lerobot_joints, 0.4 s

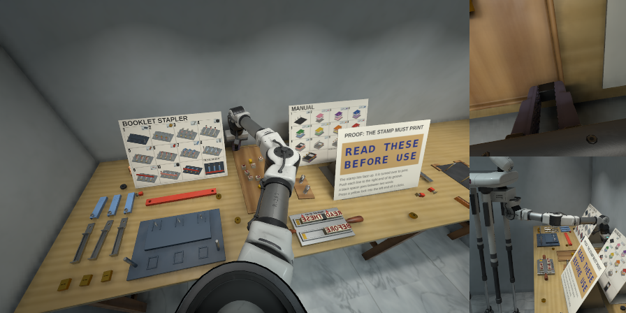R joints 21 87 -94 51 -93 77 -167, 945 58 827, 13 3 -99, -30 95 -1, 19. Torso joints 623. Base. Camera 252 7 1419, 72 6 -69, 8 -100 0
{"j1.pos": 21.4, "j2.pos": 86.7, "j3.pos": -93.8, "j4.pos": 51.3, "j5.pos": -92.6, "j6.pos": 77.4, "j7.pos": -167.2, "grip.pos": 17, "t1.pos": 622.8, "forward.pos": 0.0, "left.pos": 0.0, "turn_left.pos": 0.0}

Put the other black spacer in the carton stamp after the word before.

{"j1.pos": 22.3, "j2.pos": 89.0, "j3.pos": -92.9, "j4.pos": 53.1, "j5.pos": -91.5, "j6.pos": 79.6, "j7.pos": -166.5, "grip.pos": 0, "t1.pos": 622.9, "forward.pos": -0.1, "left.pos": 0.0, "turn_left.pos": 0.0}
